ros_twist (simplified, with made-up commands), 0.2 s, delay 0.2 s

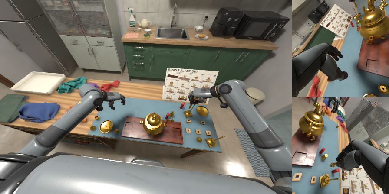R 511 -259 247, 4 -1 -100, 41 91 1, 0, tips 15 39 124, 24 55 126, 6 56 124, -13 42 57. L 455 233 214, 0 1 -100, -70 71 1, 52, tips 17 -12 123, 27 -81 125, 6 -81 125, -13 -40 66. Base. Camera 125 8 772, 60 7 -80, 11 -99 0

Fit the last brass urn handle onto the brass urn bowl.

right_twist: {linear: {x: -0.047, y: 0.267, z: 0.054}, angular: {x: 0.02, y: -0.04, z: 1.33}}
right_gripper: {position: 0.000}
right_thumb: {thumb_x: 0.000, thumb_y: 0.000, thumb_z: 0.000}
right_index: {index_x: 0.000, index_y: 0.000, index_z: 0.000}
right_middle: {middle_x: 0.000, middle_y: 0.000, middle_z: 0.000}
right_ring: {ring_x: 0.000, ring_y: 0.000, ring_z: 0.000}
left_twist: {linear: {x: 0.000, y: 0.000, z: 0.000}, angular: {x: 0.00, y: 0.00, z: 0.00}}
left_gripper: {position: 0.052}
left_thumb: {thumb_x: 0.000, thumb_y: 0.000, thumb_z: 0.000}
left_index: {index_x: 0.000, index_y: 0.000, index_z: 0.000}
left_middle: {middle_x: 0.000, middle_y: 0.000, middle_z: 0.000}
left_ring: {ring_x: 0.000, ring_y: 0.000, ring_z: 0.000}
cmd_vel: {linear: {x: 0.000, y: 0.000}, angular: {z: 0.00}}
